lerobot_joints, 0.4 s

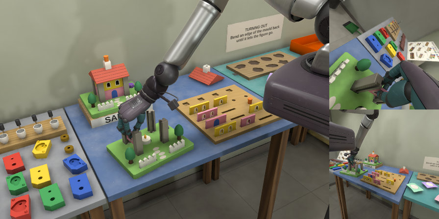R joints 8 78 40 93 -1 -7 -88, 530 288 72, 25 1 -97, 19 98 7, 4, tips 15 35 125, 24 53 126, 6 55 125, -10 42 59, -21 41 54. Torso joints 860. Base. Camera -181 748 671, 64 -56 -52, -67 -74 -4
{"j1.pos": 7.9, "j2.pos": 77.7, "j3.pos": 39.8, "j4.pos": 93.1, "j5.pos": -0.6, "j6.pos": -7.3, "j7.pos": -87.5, "grip.pos": 4, "thumb_x.pos": 15.1, "thumb_y.pos": 34.9, "thumb_z.pos": 124.7, "index_x.pos": 24.0, "index_y.pos": 52.6, "index_z.pos": 126.2, "middle_x.pos": 5.8, "middle_y.pos": 55.1, "middle_z.pos": 125.3, "ring_x.pos": -9.8, "ring_y.pos": 41.9, "ring_z.pos": 59.0, "little_x.pos": -21.3, "little_y.pos": 40.5, "little_z.pos": 53.6, "t1.pos": 860.3, "forward.pos": 0.0, "left.pos": 0.0, "turn_left.pos": 0.0}

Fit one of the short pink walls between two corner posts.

{"j1.pos": 8.0, "j2.pos": 81.6, "j3.pos": 39.8, "j4.pos": 90.9, "j5.pos": -2.5, "j6.pos": -8.0, "j7.pos": -88.2, "grip.pos": 0, "thumb_x.pos": 16.6, "thumb_y.pos": 42.6, "thumb_z.pos": 122.7, "index_x.pos": 22.9, "index_y.pos": 47.8, "index_z.pos": 124.5, "middle_x.pos": 5.6, "middle_y.pos": 52.5, "middle_z.pos": 124.2, "ring_x.pos": -10.0, "ring_y.pos": 41.7, "ring_z.pos": 59.1, "little_x.pos": -20.9, "little_y.pos": 40.5, "little_z.pos": 53.6, "t1.pos": 860.4, "forward.pos": 0.0, "left.pos": -0.1, "turn_left.pos": 0.0}
